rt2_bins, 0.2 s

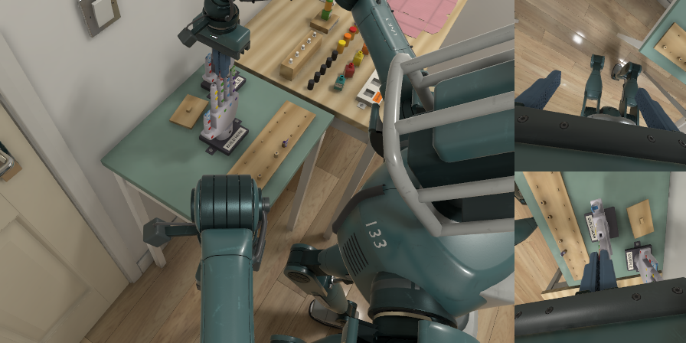R 465 -295 255, 1 -1 -100, 95 -31 1, 3. L 316 156 310, 0 0 -100, 0 -100 0, 110. Base. Camera 259 336 877, 9 -53 -84, -97 -25 5

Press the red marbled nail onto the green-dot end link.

0 128 128 124 128 128 128 255 128 128 128 128 128 128 0 128 128 128
